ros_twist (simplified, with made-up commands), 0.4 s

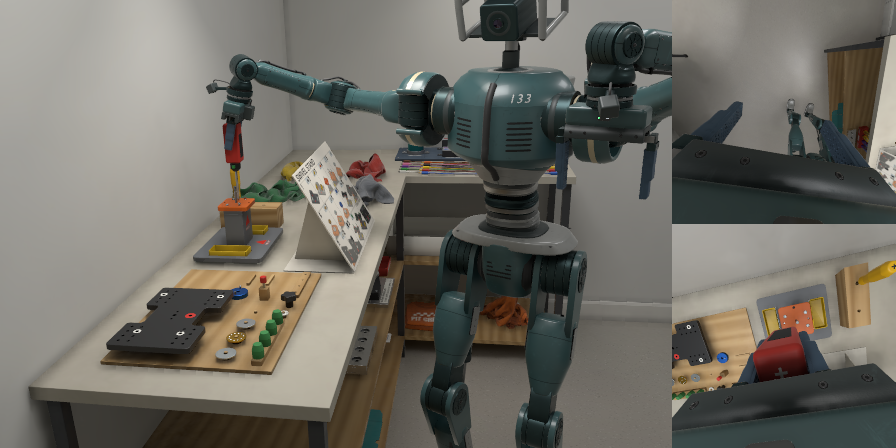R 226 -709 321, 11 -23 -97, -90 -44 0, 42. L 476 325 392, 0 0 -100, 0 -100 0, 110. Base. Camera 1488 565 673, -76 -56 -32, -58 81 -4

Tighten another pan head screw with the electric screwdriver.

right_twist: {linear: {x: 0.001, y: 0.002, z: -0.025}, angular: {x: 0.00, y: 0.00, z: 0.00}}
right_gripper: {position: 0.032}
left_twist: {linear: {x: 0.000, y: 0.000, z: 0.000}, angular: {x: 0.00, y: 0.00, z: 0.00}}
left_gripper: {position: 0.110}
cmd_vel: {linear: {x: 0.000, y: 0.000}, angular: {z: 0.000}}
